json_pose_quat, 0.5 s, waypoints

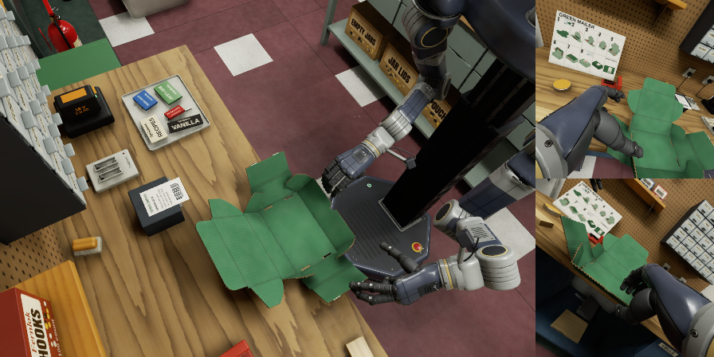R 413 -23 952, 51 8 -86, 85 14 52, 29, tips 15 25 124, 21 69 125, 4 69 125, -13 70 121, -28 72 110. L 525 210 1103, 28 -77 -57, -94 -35 0, 96, tips 16 12 123, 24 -106 124, 7 -106 125, -10 -40 67, -22 -39 59. Base. Camera 859 267 1899, -27 -39 -88, -87 50 5
{"right": {"position": [0.413, -0.023, 0.952], "rotation": [0.174, 0.623, 0.735, 0.203], "gripper": 0.029, "thumb": [0.015, 0.025, 0.124], "index": [0.021, 0.069, 0.125], "middle": [0.004, 0.069, 0.125], "ring": [-0.013, 0.070, 0.121], "little": [-0.028, 0.072, 0.110]}, "left": {"position": [0.525, 0.210, 1.103], "rotation": [0.264, 0.728, -0.507, 0.379], "gripper": 0.096, "thumb": [0.016, 0.012, 0.123], "index": [0.024, -0.106, 0.124], "middle": [0.007, -0.106, 0.125], "ring": [-0.010, -0.040, 0.067], "little": [-0.022, -0.039, 0.059]}, "base": [0.000, 0.000, 0.000]}

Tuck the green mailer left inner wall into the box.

{"right": {"position": [0.452, -0.023, 0.916], "rotation": [0.203, 0.615, 0.723, 0.241], "gripper": 0.021, "thumb": [0.015, 0.030, 0.123], "index": [0.021, 0.065, 0.125], "middle": [0.004, 0.065, 0.125], "ring": [-0.013, 0.066, 0.121], "little": [-0.028, 0.068, 0.110]}, "left": {"position": [0.526, 0.210, 1.103], "thumb": [0.015, 0.012, 0.123], "middle": [0.006, -0.106, 0.125], "little": [-0.021, -0.039, 0.058]}}
